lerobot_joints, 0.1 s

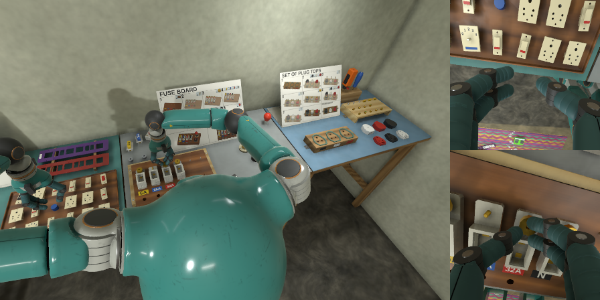R joints 89 19 -71 79 -98 90 -30, 444 64 75, 1 0 -100, 29 -96 0, 4, tips 0 -11 146, 12 10 147, -12 10 147. L joints 73 116 -70 125 -74 77 -58, 298 436 173, 1 0 -100, 9 -100 0, 25, tips 0 22 145, 12 -21 146, -12 -21 146. Torso joints 485. Base. Camera -252 89 856, 63 -28 -72, -35 -93 6
{"right_j1.pos": 88.9, "right_j2.pos": 19.0, "right_j3.pos": -71.1, "right_j4.pos": 78.9, "right_j5.pos": -98.3, "right_j6.pos": 90.0, "right_j7.pos": -30.2, "right_grip.pos": 3, "right_thumb_x.pos": 0.0, "right_thumb_y.pos": -11.2, "right_thumb_z.pos": 145.6, "right_index_x.pos": 11.5, "right_index_y.pos": 10.3, "right_index_z.pos": 147.0, "right_middle_x.pos": -11.5, "right_middle_y.pos": 10.3, "right_middle_z.pos": 146.5, "left_j1.pos": 73.5, "left_j2.pos": 115.5, "left_j3.pos": -69.6, "left_j4.pos": 124.7, "left_j5.pos": -73.9, "left_j6.pos": 77.4, "left_j7.pos": -58.2, "left_grip.pos": 20, "left_thumb_x.pos": 0.0, "left_thumb_y.pos": 21.6, "left_thumb_z.pos": 145.2, "left_index_x.pos": 11.5, "left_index_y.pos": -20.6, "left_index_z.pos": 146.4, "left_middle_x.pos": -11.5, "left_middle_y.pos": -20.5, "left_middle_z.pos": 146.4, "t1.pos": 485.4, "forward.pos": 0.0, "left.pos": 0.0, "turn_left.pos": 0.0}

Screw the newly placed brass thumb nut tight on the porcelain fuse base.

{"right_j1.pos": 89.5, "right_j2.pos": 19.8, "right_j3.pos": -72.3, "right_j4.pos": 79.8, "right_j5.pos": -97.3, "right_j6.pos": 88.8, "right_j7.pos": -56.8, "right_grip.pos": 3, "right_thumb_x.pos": 0.0, "right_thumb_y.pos": -10.8, "right_thumb_z.pos": 145.1, "right_index_x.pos": 11.5, "right_index_y.pos": 9.9, "right_index_z.pos": 146.9, "right_middle_x.pos": -11.5, "right_middle_y.pos": 10.8, "right_middle_z.pos": 147.3, "left_j1.pos": 73.5, "left_j2.pos": 115.5, "left_j3.pos": -69.6, "left_j4.pos": 124.7, "left_j5.pos": -73.9, "left_j6.pos": 77.5, "left_j7.pos": -58.2, "left_grip.pos": 20, "left_thumb_x.pos": 0.0, "left_thumb_y.pos": 21.8, "left_thumb_z.pos": 145.3, "left_index_x.pos": 11.5, "left_index_y.pos": -20.3, "left_index_z.pos": 146.3, "left_middle_x.pos": -11.5, "left_middle_y.pos": -20.2, "left_middle_z.pos": 146.3, "t1.pos": 485.4, "forward.pos": 0.1, "left.pos": -0.1, "turn_left.pos": 0.0}
